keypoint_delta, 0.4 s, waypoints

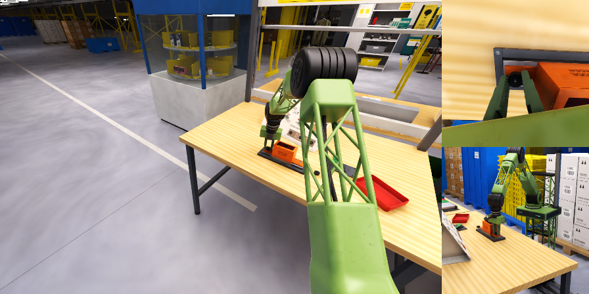R 274 633 867, 0 100 0, 93 0 -36, 25. Base. Camera 666, 0 58 82, 100 0 0

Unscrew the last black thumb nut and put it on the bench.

R500501500522500478477500521 B500500500
